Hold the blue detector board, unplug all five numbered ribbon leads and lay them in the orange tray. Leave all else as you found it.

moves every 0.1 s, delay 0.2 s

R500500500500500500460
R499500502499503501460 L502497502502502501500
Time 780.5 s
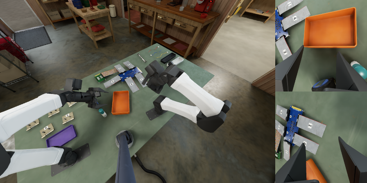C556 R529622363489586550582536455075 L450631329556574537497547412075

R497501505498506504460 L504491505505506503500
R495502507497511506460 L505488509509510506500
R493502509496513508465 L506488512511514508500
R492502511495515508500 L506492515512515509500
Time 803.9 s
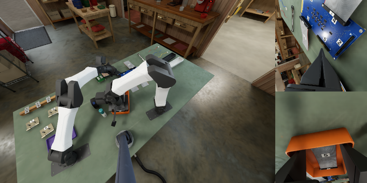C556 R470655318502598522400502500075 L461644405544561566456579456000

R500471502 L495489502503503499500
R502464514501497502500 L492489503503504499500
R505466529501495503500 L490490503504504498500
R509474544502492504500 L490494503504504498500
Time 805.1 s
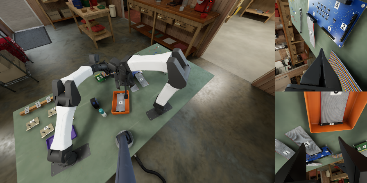C556 R477639359481594528404488475075 L454641408556553564455584470000

R501509559505491505500 L513512499499503501500
R496513559505491505500 L519515498499502501500
R493515557505491505500 L523515498499502501500
R492514547505492504500 L521512499499501501500
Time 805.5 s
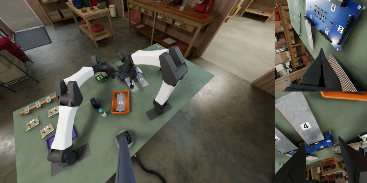C556 R478642381471590531409483463075 L459645407558554561453584472000

R493512534504494503500 L517509500
R496507519502496502500 L511506499
hold
hold
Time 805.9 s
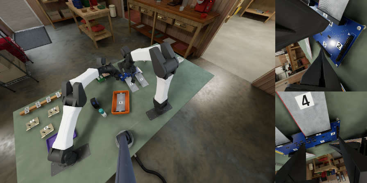C556 R475646395464588533413481455075 L465648407558554560452583472000

R499500501
R498501501 L500502501
R498506501 L499508502
R498511501 L498514502
R498515500 L497519500499499501500
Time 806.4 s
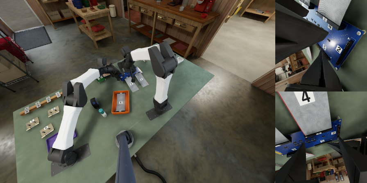C556 R475647395464587532413481455075 L466649407558555560452583472000

R499515500 L496521497497499503500
R499513500 L493526492493498505500
R499510500 L488537486488497508500
L485549478483497511500
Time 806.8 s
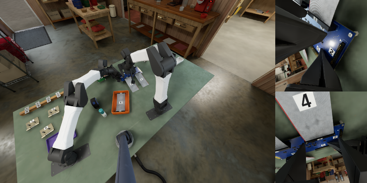C556 R475652395464587532413481454075 L465654407558555560451582471000

L480560470479496515500
L475571463475496518500
L471579457471496521500
L471579456471496521500
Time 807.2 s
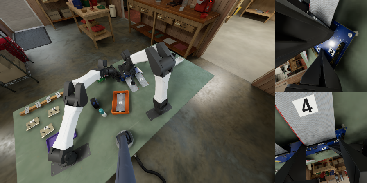C556 R475653395464587532413481454075 L465655406557557559451582469000

L471577457472496521500
L471576457
hold
R499501500500500500483
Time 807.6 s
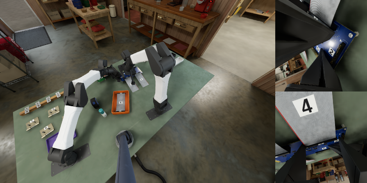C556 R475653395464587532413481454075 L465657406557558558451581467000

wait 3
R499501500500500501500
R495498499499500504500
R491496498497500508500
R486493497496499511500
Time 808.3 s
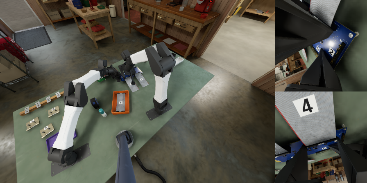C556 R475653396464587533413481455068 L465657406557558558452581467000

R483491497496499512500
R488492501500499507500
R495495506505500500500
R501495511509500494500
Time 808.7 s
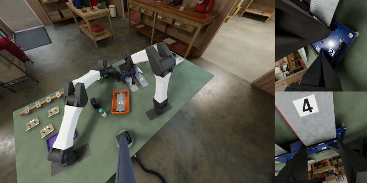C556 R474653395461587531414478455068 L465657406557558558452581466000

R505495515511499491500
R500493512507499498500
R491490506502499507500
R484487502497500514500
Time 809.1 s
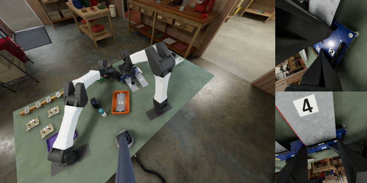C556 R475653396467587535413485454068 L465657406557558558452581467000

R480485500496500517500
R483487503500500511500
R491490508505500502500
R497491512509499496500
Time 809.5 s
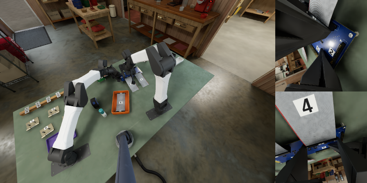C556 R474652395461586531414477455068 L465657406557558558452581467000

R501492514511499494500
R497491511507499500500
R491490507502500506500
R490493505501500508500
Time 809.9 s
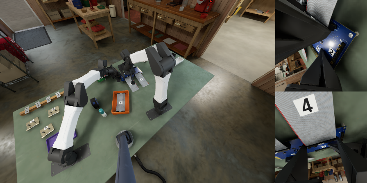C556 R475651397466587535413485453068 L465657406557558558452581467000

R494495504501500505500
hold
hold
R503487498501502499500 L476561467479497518500
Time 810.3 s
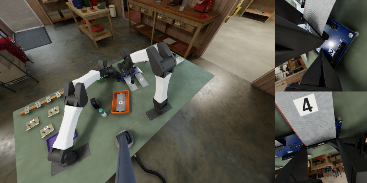C556 R473649397461585535414480453068 L465657406557558558452581467000

R508474495502503497500 L482547477485498514500
R513463492502504495500 L487533486490498511500
R514457488502504494500 L493521493494499507500
R513456484502505494500 L497506500499500504500
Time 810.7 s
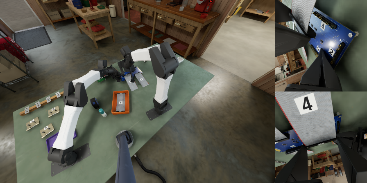C556 R475642396465585538412483455068 L466655406558556559453582469000

R511457480501506494500 L501493504503500501500
R506459473501508495500 L501485504504500501500
R501460467500509496500 L499482503502499501500
R496465460500510497500 L495479504500496501500
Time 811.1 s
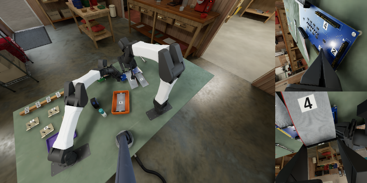C556 R479626389474587542408491462068 L467651407560552561453584473000

R491470455500511497500 L493479505499493501500
R486482451500513497500 L492481504497490500500
R481495449499514497500 L491485502495488499500
R480511449498516497500 L490492500492487498500
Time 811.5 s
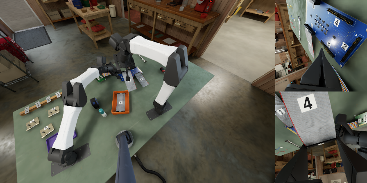C556 R476615373483588545403494475068 L465644409555554564455584468000

R480521453499516497500 L489499499490487498500
R485527463499514498500 L491503498491489498500
R490531473499510498500 L493503498493492499500
R495534485 L496501499496495500500
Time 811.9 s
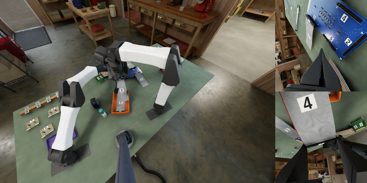C556 R469621356495589546400497494068 L461642409546560566463580453000

R498537494
R500541499
R501544500
R501545501
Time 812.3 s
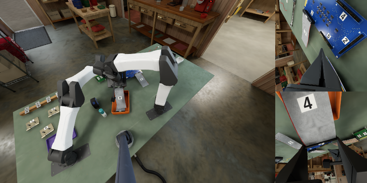C556 R467634352498589545400498498068 L460643408543562566465579449000

R501543501
R501535501
R500525500
R500515500
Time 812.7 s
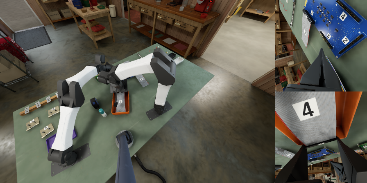C556 R468650352498589545400498498068 L460643408543562566465579449000

hold
hold
R500501500
hold
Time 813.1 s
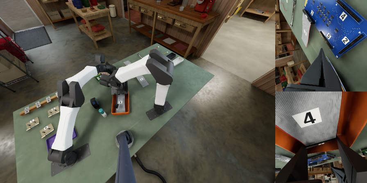C556 R467653352498589545400498498068 L460643408543562566465579449000

hold
R500501500500500500510
hold
hold
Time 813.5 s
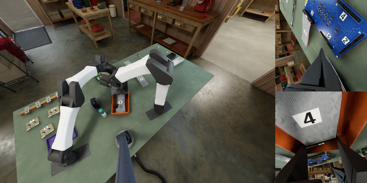C556 R467653352498589545400498498074 L460643408543562566465579449000

R500490500 L492497503499498498500
R501476500 L481494506498497497500
R511467508500498501500 L475495507497496496500
R526468519499495501500 L474500506496496497500
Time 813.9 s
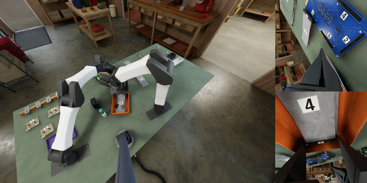C556 R468650352498589545400498498075 L457642409543562566468579447000

R537475530499493502500 L480503502496497497500
R542484537499492502500 L486502499496498498500
R540492543499491502500 L494502496496498499500
R537497547498490501500 L503500494497498500500
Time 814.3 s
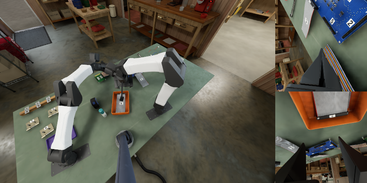C556 R479640362492590544400496491075 L449642411543563565473577443000

R531501552498490501500 L512499491497498501500
R527505556498489501500 L519499490497498502500
R522508559499488501500 L527500489497498503500
R519510561499487500500 L534503490498497503500
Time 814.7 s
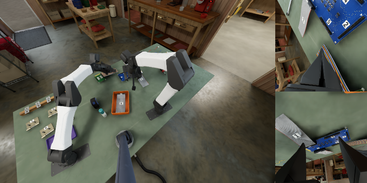C556 R491640381486591540402494479075 L453642408541566563473575439000

R514513557498486500500 L543508491498496504500
R510515551498485500500 L551514494499494505500
R505514539498487500500 L548515497500494505500
R501510526499490500500 L537515498500495503500
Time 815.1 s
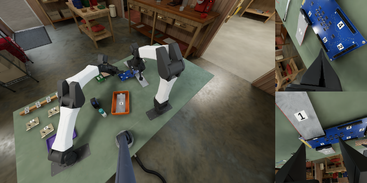C556 R496644402479591535408493462075 L468644405534569563473572436000

R498506514 L524511499500497502500
L511506500
R499501502500499501500
hold
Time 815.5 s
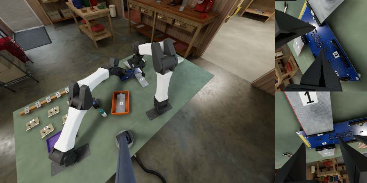C556 R497647408476592532411493454075 L478648404529570565473571435000

hold
R500504501 L498508499
R500509502500500499500 L497515498499500499500
R500513501 L496520495498500500500
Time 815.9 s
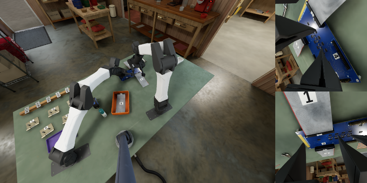C556 R497648409476592532412492454075 L478649404529570565473571435000

R500514501 L495520493496500502500
R499512500 L492528486491499506500
R499509500 L487537477486499509500
R500506500 L481547469482499512500
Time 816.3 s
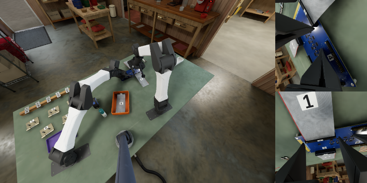C556 R496652409476592531412493454075 L478653404529570565474571435000

L477556460477500515500
L473564452473500517500
L470571445470500520500
L469571444469500520500
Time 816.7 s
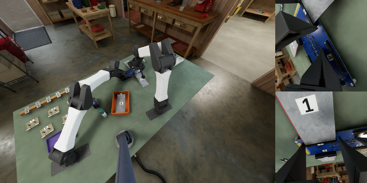C556 R496654409476592531412493454075 L478656403528572563472569433000

hold
L469567445
hold
hold
R500500501500500500483
